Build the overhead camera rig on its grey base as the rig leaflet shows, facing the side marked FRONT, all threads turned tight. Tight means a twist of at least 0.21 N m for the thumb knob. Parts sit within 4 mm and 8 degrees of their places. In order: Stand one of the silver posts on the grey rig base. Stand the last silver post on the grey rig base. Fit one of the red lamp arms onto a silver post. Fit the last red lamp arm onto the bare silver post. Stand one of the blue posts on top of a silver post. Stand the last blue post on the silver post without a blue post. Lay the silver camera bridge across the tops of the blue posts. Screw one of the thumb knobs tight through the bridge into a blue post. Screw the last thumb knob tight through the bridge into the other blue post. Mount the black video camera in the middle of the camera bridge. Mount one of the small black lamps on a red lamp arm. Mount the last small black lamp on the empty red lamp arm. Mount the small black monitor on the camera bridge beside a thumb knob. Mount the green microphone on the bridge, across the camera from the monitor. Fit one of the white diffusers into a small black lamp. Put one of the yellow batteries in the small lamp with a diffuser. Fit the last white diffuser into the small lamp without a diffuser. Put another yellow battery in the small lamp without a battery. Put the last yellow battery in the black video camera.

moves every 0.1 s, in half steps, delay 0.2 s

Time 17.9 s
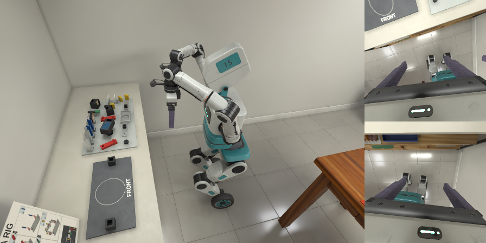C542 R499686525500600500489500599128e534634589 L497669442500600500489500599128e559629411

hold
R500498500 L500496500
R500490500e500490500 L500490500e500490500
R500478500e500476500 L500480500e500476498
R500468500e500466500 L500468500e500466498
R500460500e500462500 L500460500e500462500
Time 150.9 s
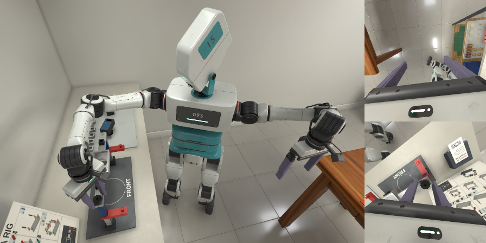C542 R434680333501600500466501406048e418625405 L623662358500600500405500469128e665628410

R499500501499386499500e499500499
R500500500500388500500
R501500499500388500500
R501500499500388500500
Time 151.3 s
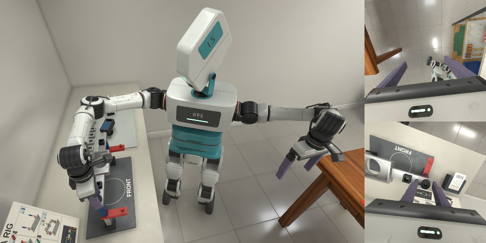C542 R433681333501600501550500414048e417626405 L623662358500600500405500469128e665628410

R500500500499388499500
R499500501499386499500
R499500501500386500500
R500500500500388500500
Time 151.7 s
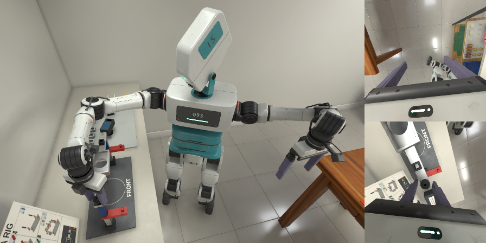C542 R434680333501600501598500482048e418627404 L623662358500600500405500469128e665628410

R501500499500388500500e503496497
R500502500500388500500
R500500500500388500500
R500500500501388499500
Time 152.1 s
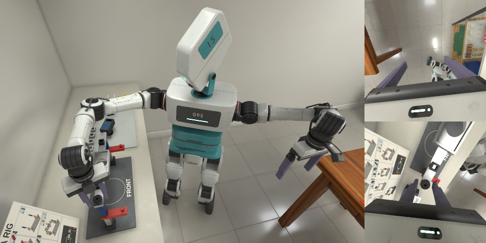C542 R434681333500600501577499564048e418628404 L623662358500600500405500469128e665628410

R500500500501386499500
R500500500499386499500
R499500501499388499500
R499500501500388500500
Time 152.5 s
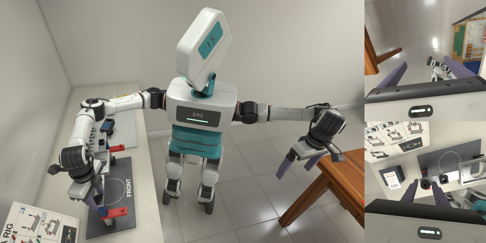C542 R434681333500600501501499600048e417629404 L623662358500600500405500469128e665628410

R501500499500388500500
R501500499500388500475
R500500500500388500500e501494499
R500500500500394500500
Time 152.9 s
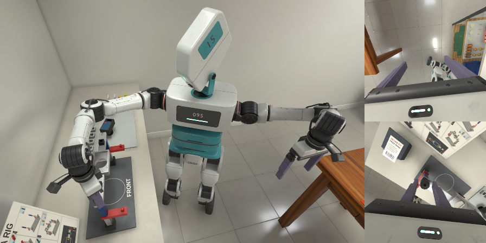C542 R434680333500600500425500566048e417631404 L623662358500600500405500469128e665628410

R500500500500434500500
R500500500500478500500
hold
hold
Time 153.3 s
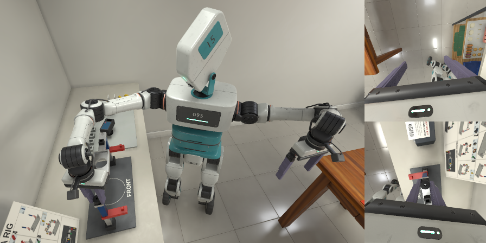C542 R434681333500600500400500501031e417630404 L623662358500600500405500469128e665628410

R500500500500500500490
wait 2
R500500500500548500500
R500500500500598500500
R500500500500612500500
R500500500500612500500
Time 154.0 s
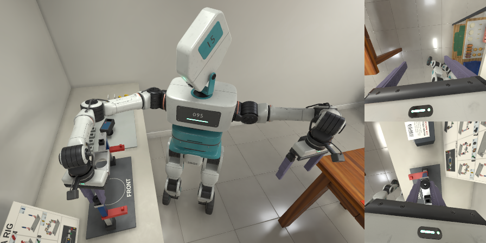C542 R434681333500600500401500514031e417630404 L623662358500600500405500469128e665628410

R500500500500614500500
R500500500501614501500
R500500500501612501500
R499500501500612500500e500490503
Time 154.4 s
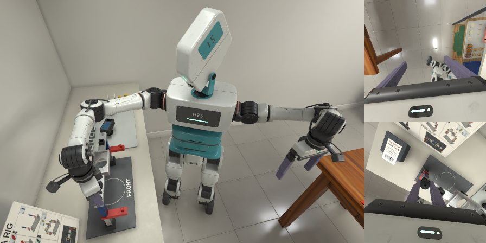C542 R434681333500600500447500585031e417630404 L623662358500600500405500469128e665628410

R499500501500614500500
R499500501501614501500
R500500500501612501500
R500500500501612501500
